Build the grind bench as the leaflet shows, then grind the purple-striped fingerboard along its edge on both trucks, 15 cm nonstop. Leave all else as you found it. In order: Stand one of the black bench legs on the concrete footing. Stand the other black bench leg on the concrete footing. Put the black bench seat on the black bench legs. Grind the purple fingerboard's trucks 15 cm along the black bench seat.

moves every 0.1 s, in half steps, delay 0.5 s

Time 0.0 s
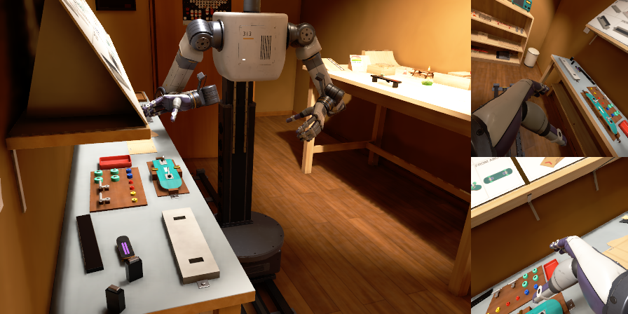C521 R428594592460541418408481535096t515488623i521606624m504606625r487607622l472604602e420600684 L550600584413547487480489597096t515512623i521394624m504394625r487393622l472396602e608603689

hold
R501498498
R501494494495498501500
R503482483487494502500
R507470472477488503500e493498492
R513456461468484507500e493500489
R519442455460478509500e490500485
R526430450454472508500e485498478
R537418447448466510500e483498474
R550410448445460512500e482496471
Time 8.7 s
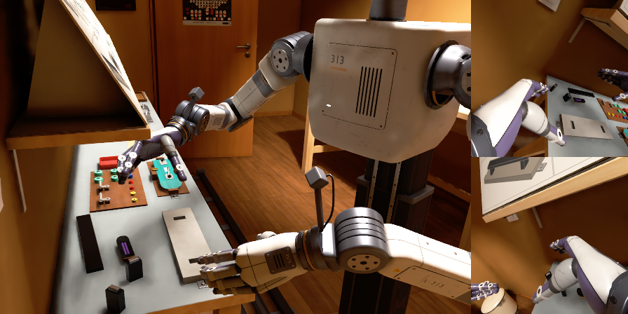C521 R458583429518551416407481469096t515488623i521606624m504606625r487607622l472604602e498582554 L499600388457547577584489553096t515512623i521394624m504394625r487393622l472396602e619603371

B504516486
B503512489
B502508492
B501505495
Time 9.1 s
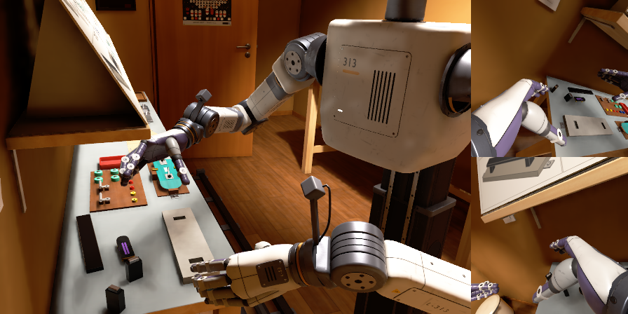C521 R459583427512551415405481475096t515488623i521606624m504606625r487607622l472604602e510582548 L498600383463547580587489547096t515512623i521394624m504394625r487393622l472396602e616603356

hold
hold
hold
hold
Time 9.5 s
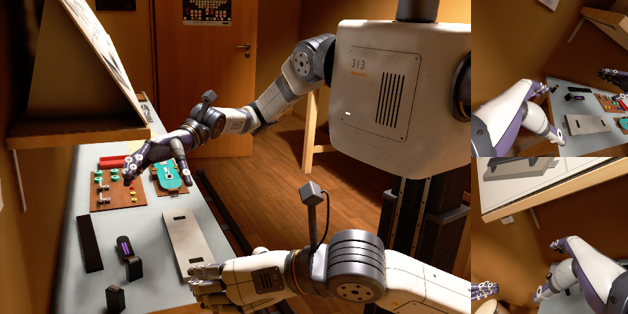C521 R461583425508551414404481480096t515488623i521606624m504606625r487607622l472604602e517582544 L497600380467547582590489543096t515512623i521394624m504394625r487393622l472396602e614603348

hold
hold
Rm500499500
Ri498500500m500488501r500494501l500499501
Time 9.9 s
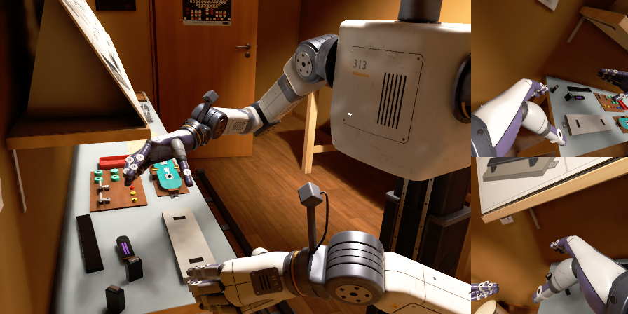C521 R461583425507551414404481481096t515488623i521606624m504606625r487607622l472604602e518582544 L497600379468547582590489542096t515512623i521394624m504394625r487393622l472396602e613603346

Ri496500500m500457488r500467498l502482507
Ri495500500m501442464r502439474l505451500
Rm502457455r502446453l507438474
Ri498500500m502481466r504471452l505458454
Rm501496486r502495473l504485462
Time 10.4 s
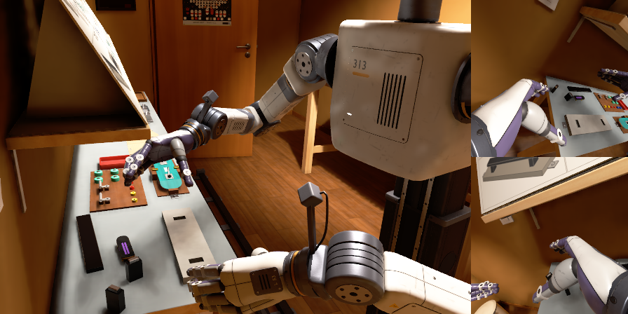C521 R461583425507551414404481481096t515488623i521606624m504606625r487607622l472604602e518582544 L497600379467547582590489542096t515512623i521394624m504394625r487393622l472396602e613603346

Rm501498493r500499489l500501482
Rm500500495r500500495l500501494
R498504499503500502500t500510501i500490501m500500497l500500496
R495510497513498505500t500512501i500489501
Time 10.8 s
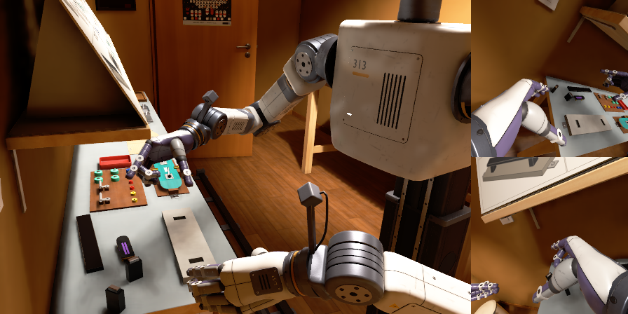C521 R461583425507551414404481481073t515488623i516604624m505548592r489546596l475553601e518582544 L497600379468547582590489542096t515512623i521394624m504394625r487393622l472396602e613603346

R491518492523494508500t500514501i500486501
R486526488531492511500t500512500i500487500
R485532487535492511500t500513500i500487500
R485532487539492513500t500512500i500489500
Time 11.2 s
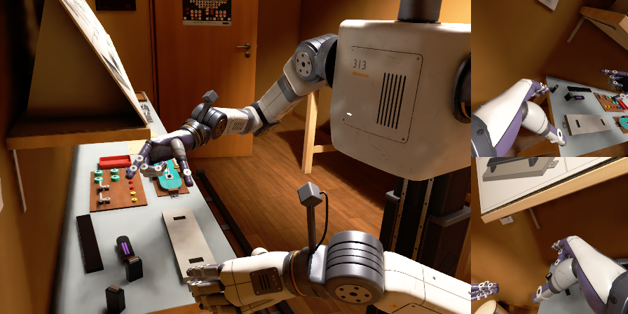C521 R461583425507551414404481481072t515488623i515606624m506543575r490540568l478539562e518582544 L497600379468547582590489542096t515512623i521394624m504394625r487393622l472396602e613603346

R485530487539492513500t500509500i500492500m500500499r500500499
R485530487538492515500t500501500i500497500m500500499r500500499
R486532488538492515500t500502500i500496500
R487532486539490513500t501515498i501483497m500500498r500500498l501501498
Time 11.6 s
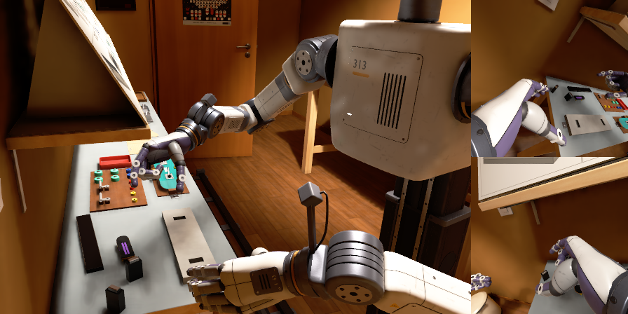C521 R460586425507560420405479477051t515502624i515591625m506543575r490540566l478539560e512580543 L497600379467547582590489542096t515512623i521394624m504394625r487393622l472396602e613603346

R487530486539492513500t500503500i500496500m500500501r500500501l501500500
R487528486539492513500t499497500i499506500m500500501r500500501
R490528485538492515500i499511501l500500501
R490528485538492515500t500496500
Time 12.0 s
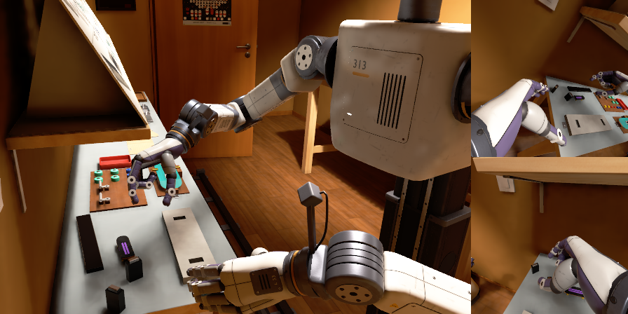C521 R456594422504581441409479465030t515515624i515577625m506543574r490540566l478539560e502578537 L497600379468547582590489542096t515512623i521394624m504394625r487393622l472396602e613603346

R491528488539492513500
R491526488539492513500
R491526488539490513500
R492528486538490515500
